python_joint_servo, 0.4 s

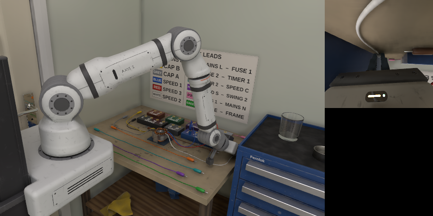R joints 36 63 102 160 40 -3, 642 -360 16, 76 -28 -58, 26 96 -13, 11. Torso joints 602. Base. Camera -376 -642 602, 78 52 -36, 56 -82 3
arm.servo_j([0.625, 1.093, 1.779, 2.797, 0.694, -0.049])
arm.gripper.move(0.011)
torso.move(0.602)
base.move(0.000, 0.000, 0.000)

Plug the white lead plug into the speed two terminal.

arm.servo_j([0.622, 1.078, 1.790, 2.804, 0.686, -0.052])
arm.gripper.move(0.000)
